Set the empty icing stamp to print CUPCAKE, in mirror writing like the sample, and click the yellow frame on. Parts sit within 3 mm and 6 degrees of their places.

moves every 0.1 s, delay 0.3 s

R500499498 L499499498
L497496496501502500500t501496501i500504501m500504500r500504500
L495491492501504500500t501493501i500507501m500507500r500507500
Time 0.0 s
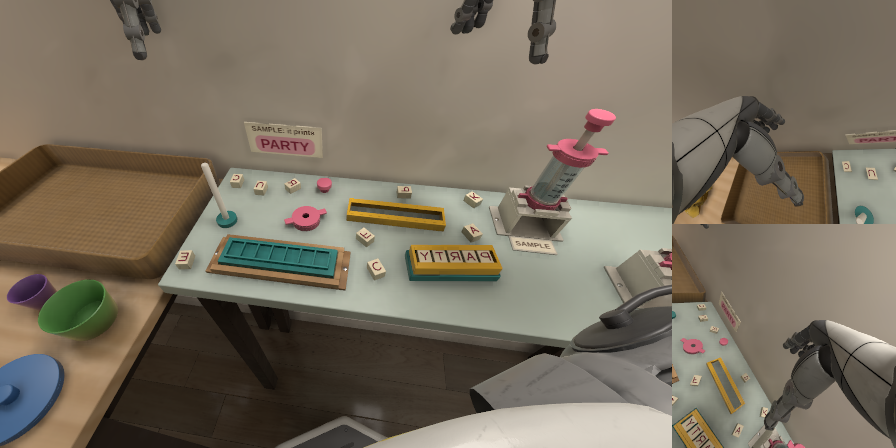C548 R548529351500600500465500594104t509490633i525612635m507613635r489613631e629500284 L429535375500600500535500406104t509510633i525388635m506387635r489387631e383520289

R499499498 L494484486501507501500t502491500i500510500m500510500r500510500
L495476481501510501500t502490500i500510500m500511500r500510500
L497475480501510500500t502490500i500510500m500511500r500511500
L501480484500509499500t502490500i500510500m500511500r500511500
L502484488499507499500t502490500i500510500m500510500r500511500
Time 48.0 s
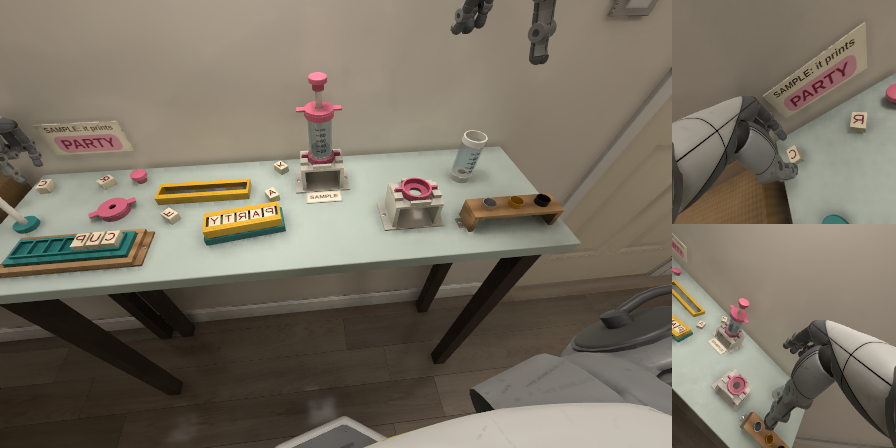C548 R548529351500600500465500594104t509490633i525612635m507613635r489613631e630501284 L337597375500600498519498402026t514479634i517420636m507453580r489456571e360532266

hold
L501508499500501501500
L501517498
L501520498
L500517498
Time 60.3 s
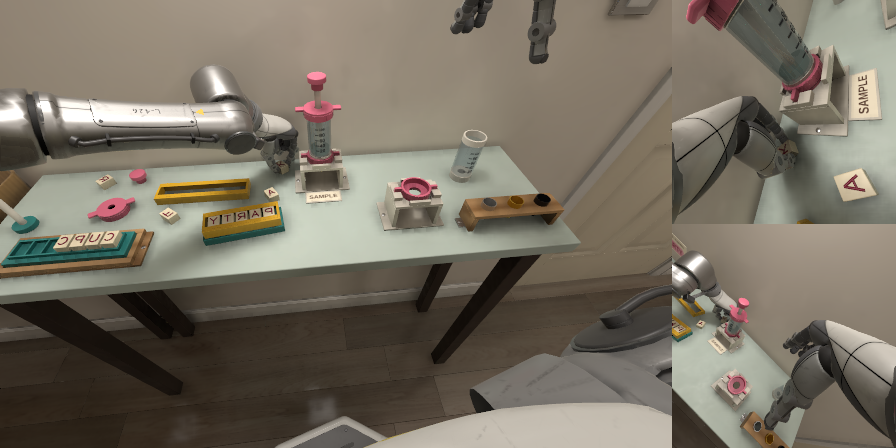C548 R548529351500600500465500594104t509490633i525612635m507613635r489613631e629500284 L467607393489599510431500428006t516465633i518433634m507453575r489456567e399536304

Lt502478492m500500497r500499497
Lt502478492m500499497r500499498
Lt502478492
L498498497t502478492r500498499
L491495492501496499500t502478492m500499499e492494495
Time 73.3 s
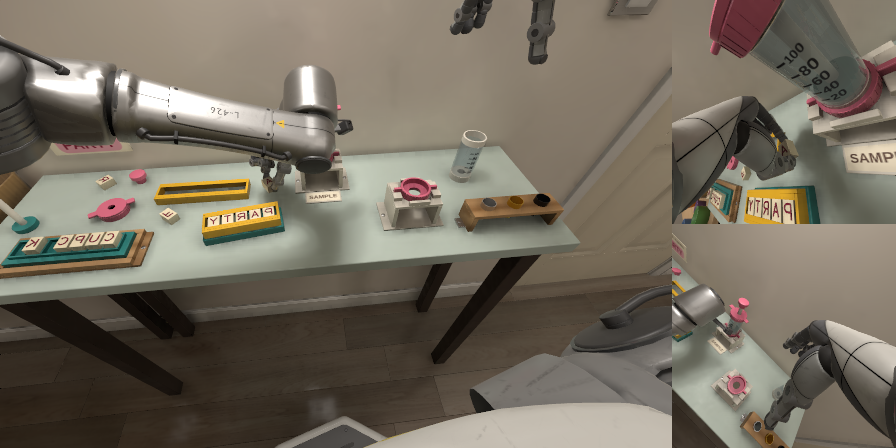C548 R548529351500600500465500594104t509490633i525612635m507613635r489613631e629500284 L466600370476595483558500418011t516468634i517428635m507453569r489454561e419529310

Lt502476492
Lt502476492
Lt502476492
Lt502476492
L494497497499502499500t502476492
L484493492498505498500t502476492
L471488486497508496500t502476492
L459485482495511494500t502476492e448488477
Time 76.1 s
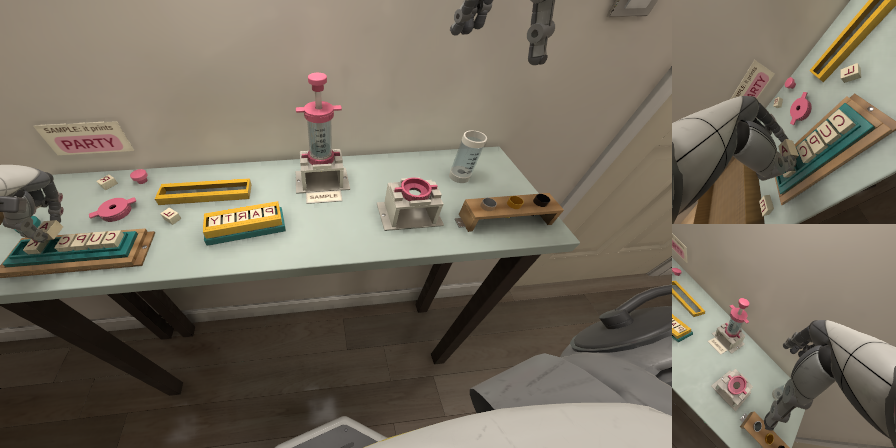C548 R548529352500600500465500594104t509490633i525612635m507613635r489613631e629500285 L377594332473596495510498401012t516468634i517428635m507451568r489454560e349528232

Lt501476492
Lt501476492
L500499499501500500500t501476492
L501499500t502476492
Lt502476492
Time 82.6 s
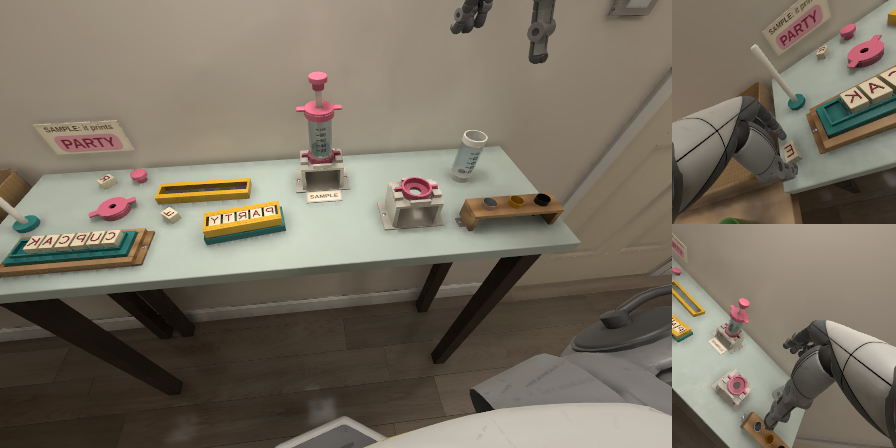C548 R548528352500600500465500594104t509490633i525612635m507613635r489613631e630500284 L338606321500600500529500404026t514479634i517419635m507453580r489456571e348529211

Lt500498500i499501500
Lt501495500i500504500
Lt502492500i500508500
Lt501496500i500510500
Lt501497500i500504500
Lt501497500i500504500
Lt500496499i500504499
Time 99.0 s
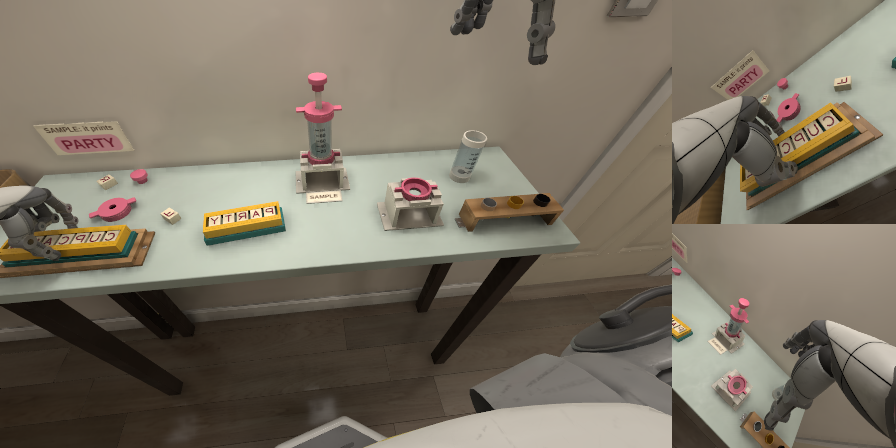C548 R548529352500600500465500594104t509490633i525612635m507613635r489613631e629500285 L379602331501600500511500401026t514477633i517418635m507452568r489454560e348530225

L500502499t503457483
L500505499t503457483
L500508499t503456483
L500511499t503457483
L500514499t503456483
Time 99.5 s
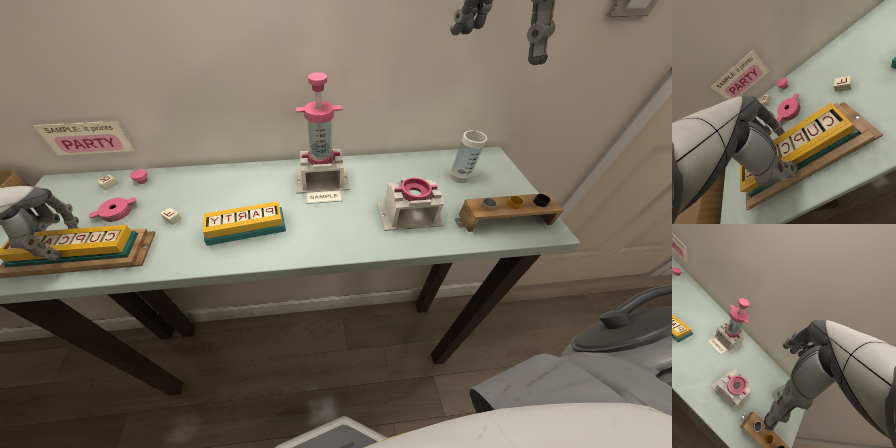C548 R548529352500600500465500594104t509490633i525612635m507613635r489613631e629500285 L379602331501600500511500401026t514477633i517418635m507452568r489454560e348530225

L500515499t505456482i507550479
L500515499t505456482
L500514499t505456482i507550480
L500508499t505456482
L500501498t505456482
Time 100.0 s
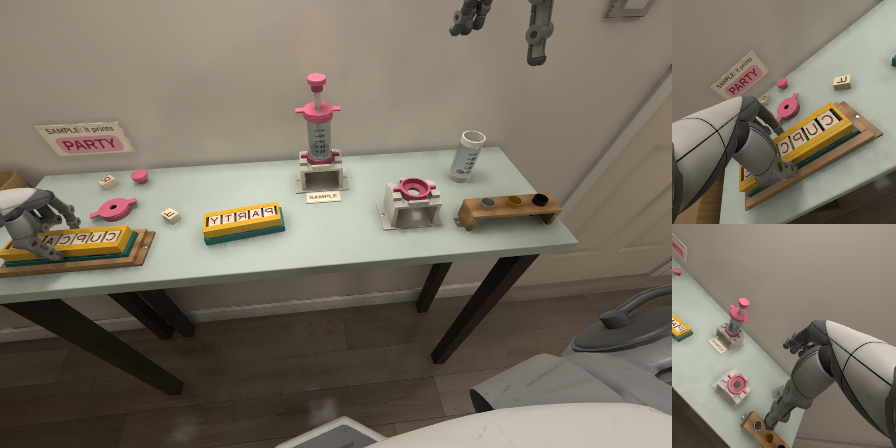C548 R548529352500600500465500594104t509490633i525612635m507613635r489613631e629500285 L378603331500600501511501401026t514477633i517418634m507452568r489454560e347531226

L500498499t505456483
L500495499t505456483
L500494498t505456482
Lt505456482
Lt505456482
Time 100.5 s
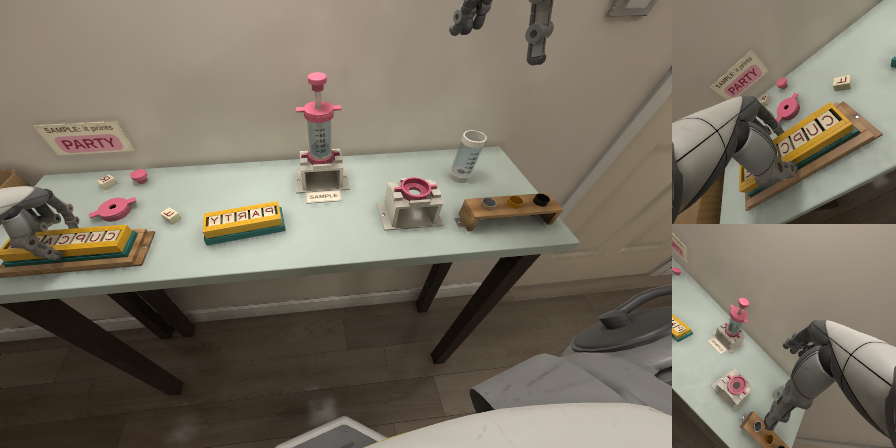C548 R548529352500600500465500594104t509490633i525612635m507613635r489613631e629500285 L379602331501600499511499401026t514477633i516418634m507452568r489454560e348531225

Lt505456482
L500500499t505456482
L500504499t505456482
L501508499t505456482
L501511499t505456482e500503505
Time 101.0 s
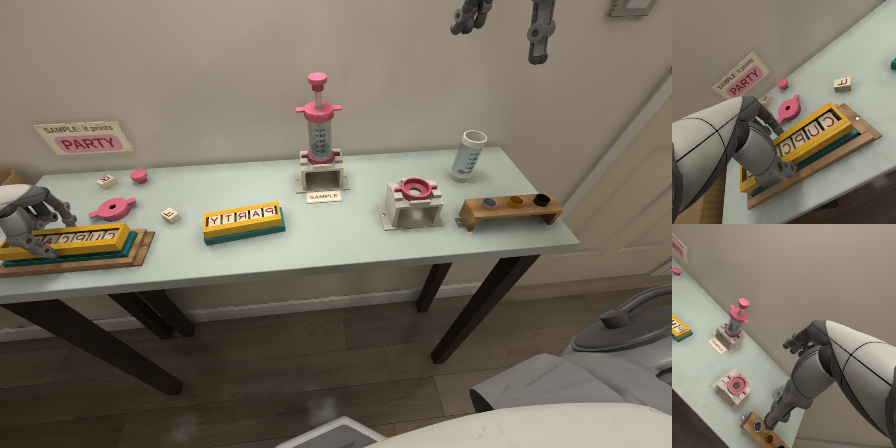C548 R548529352500600500465500594104t509490633i525612635m507613635r489613631e629500284 L379601330501600500511500401026t514476633i516417634m507452568r489454560e348530225

L500514499t505456482
L500517499t505456482
L500520499t505457483
Lt505457483
L499517499t505457483
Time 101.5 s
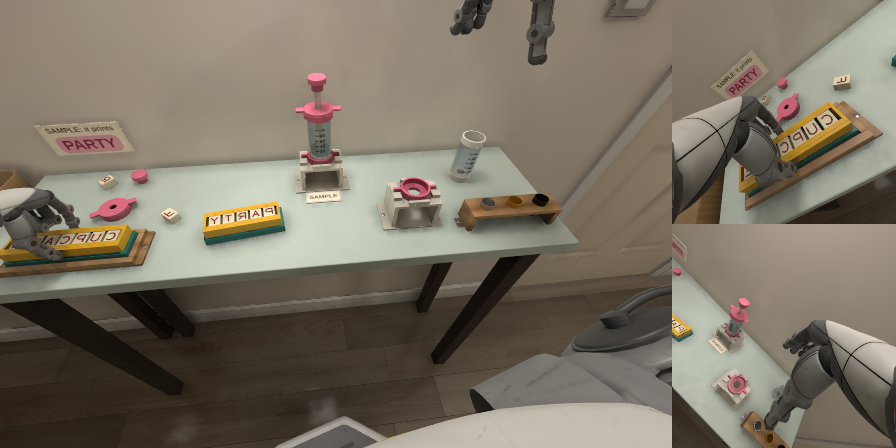C548 R548529352500600500465500594104t509490633i525612635m507613635r489613631e629500285 L379603331500600501511501401026t514476633i516417634m507452568r489454560e347531226

L499509499t505457483
L500501499t505457483
L500497499t505457483
L500494499t505456482
L500493499t505456482
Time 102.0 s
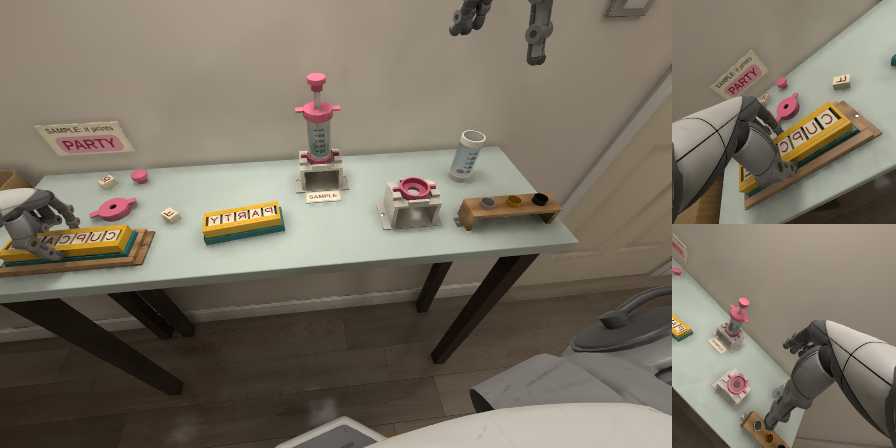C548 R548529352500600500465500594104t509490633i525612635m507613635r489613631e629500285 L378603331500600500511500401026t514476633i516417634m507452568r489454560e347531226

Lt505456482
Lt505456482
Lt505457482
Lt505457482
Lt505457482
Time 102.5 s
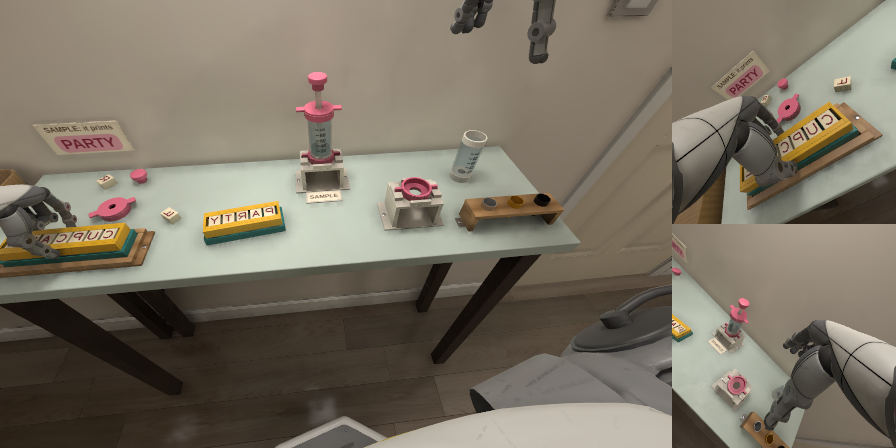C548 R548528352500600500465500594104t509490633i525612635m507613635r489613631e629500284 L379601330501600499511499401026t514476633i516417634m507452568r489454560e348529225

L501501499t505457482
L501503499t505457482
L500503499t505457482
L500501499t503466489i505540488
Lt501488498i501514498
Lt500500499i501500500
Lt500499500i501498500
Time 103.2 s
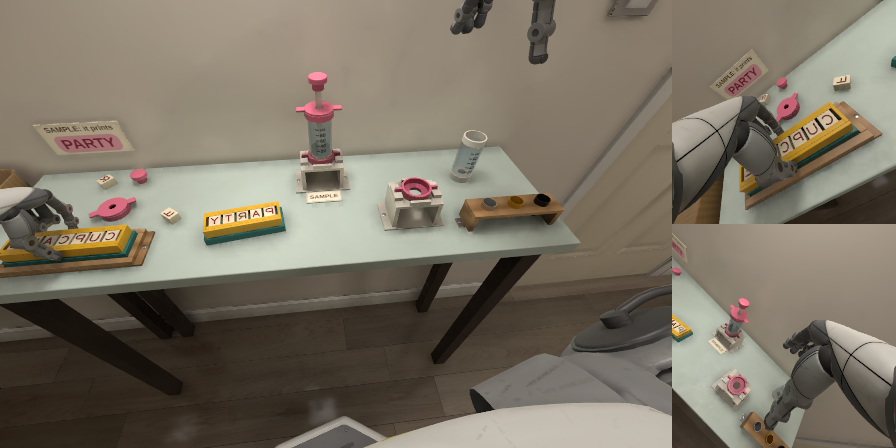C548 R548529352500600500465500594104t509490633i525612635m507613635r489613631e629500284 L379603330501600500511499401026t514476633i516417634m507452568r489454560e348530225

Lt500499500
Lt500499500i500499500
Lt500501499i500497500
Lt499507499i500493500m500501503r500501503
Lt498511500i500493500m500501507r500501506
Lt498508501i500496501m500502508r500501507
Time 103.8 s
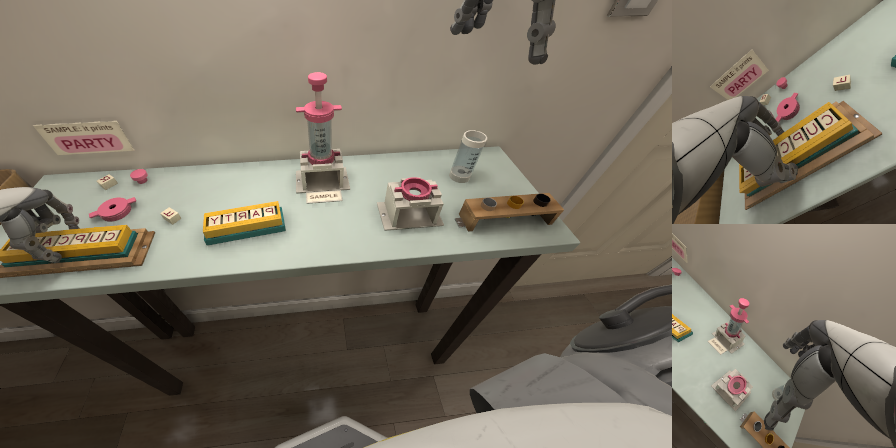C548 R548529352500600500465500594104t509490633i525612635m507613635r489613631e629500285 L379603330501600500511500401030t514479634i516415635m507452568r489454560e348530225

L500497499t499503501m500500507r500501506
L500489499t500501501i500499501m500500505r500501505
L501479499i500501500r500501504
L501468499m500500502
L500460500i500502500
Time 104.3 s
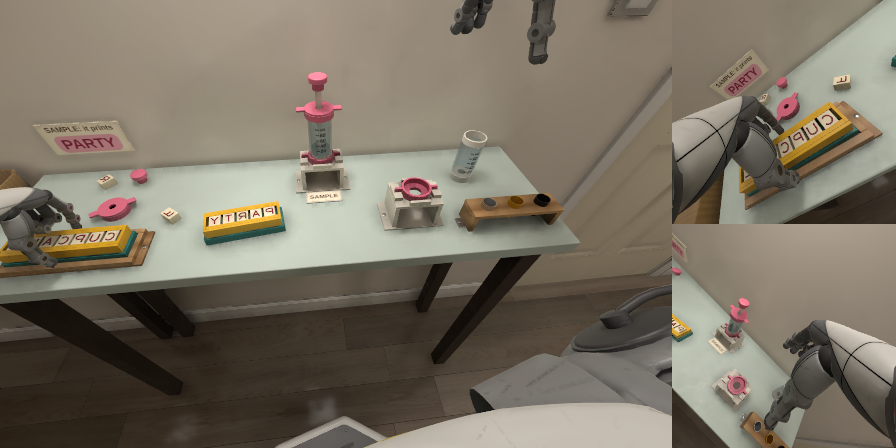C548 R548529352500600500465500594104t509490633i525612635m507613635r489613631e629500284 L379602330501600500511500401042t512489634i516407635m507453576r489455567e348530225

L500457500
L500460499e505482498
L501467499
L501476499
L500487499
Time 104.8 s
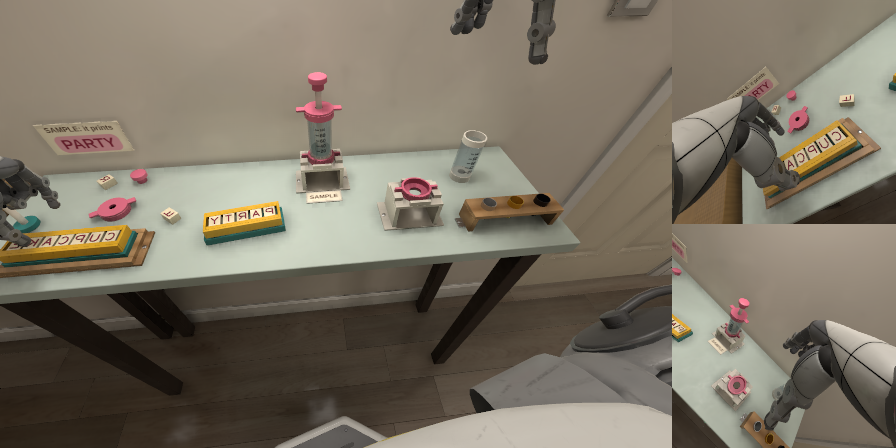C548 R548529352500600500465500594104t509490633i525612635m507613635r489613631e629500285 L379586331501600500511500401042t512489634i516409636m507453580r489456571e349524222

hold
L500499499
hold
hold
hold
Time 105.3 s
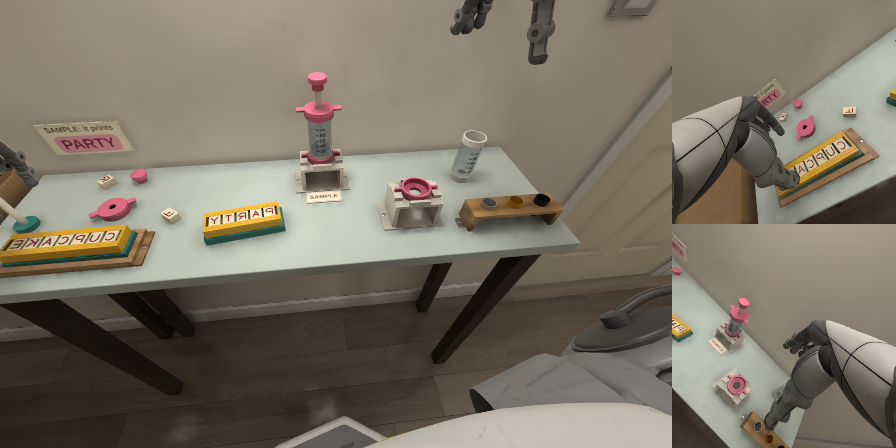C548 R548529352500600500465500594104t509490633i525612635m507613635r489613631e629500285 L379575331501600500511500401042t512489634i516409636m507453580r489456571e350519221

hold
hold
hold
hold
hold
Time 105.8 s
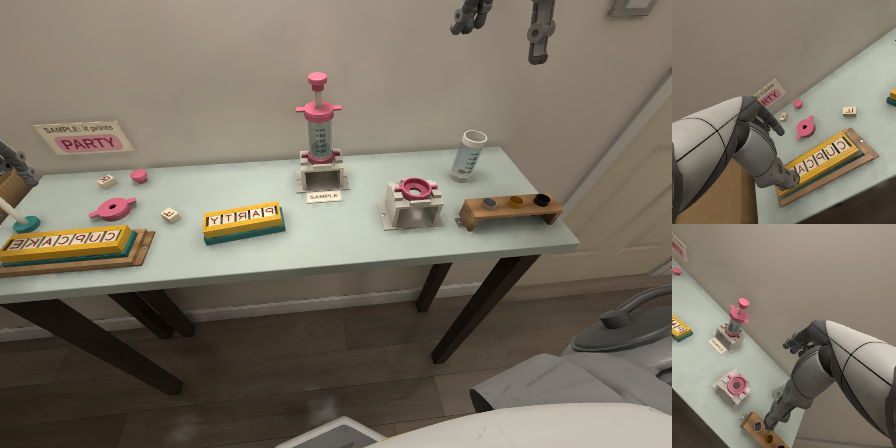C548 R548529352500600500465500594104t509490633i525612635m507613635r489613631e629500285 L379575331501600500511500401042t512489634i516409636m507453580r489456571e350519221

hold
hold
hold
hold
hold
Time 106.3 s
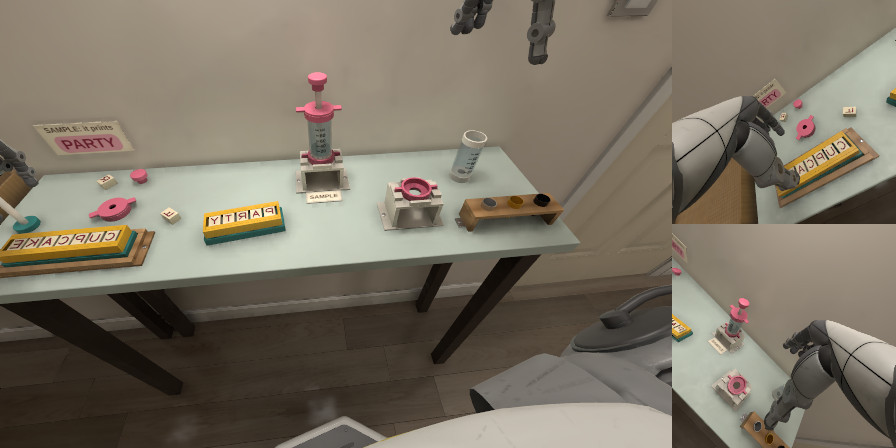C548 R548529352500600500465500594104t509490633i525612635m507613635r489613631e629500285 L379575331501600500511500401042t512489634i516409636m507453580r489456571e350519221

done
